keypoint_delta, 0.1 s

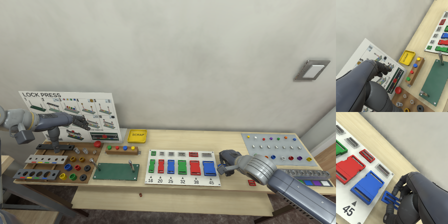R 254 644 295, 0 100 -4, -10 4 99, 10, tips 17 29 107, 18 63 108, 7 45 65, -10 40 59, -22 40 53. L -348 436 311, 0 100 0, -54 0 -84, 96, tips 15 12 123, 21 -106 124, 4 -106 125, -13 -107 122, -28 -104 102. Base. Camera 1481, 0 70 72, 100 0 0

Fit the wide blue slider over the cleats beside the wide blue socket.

R474498536498499504502499484t500503499i501495498m500500500r500501499l500501499 L500500500 B500500500
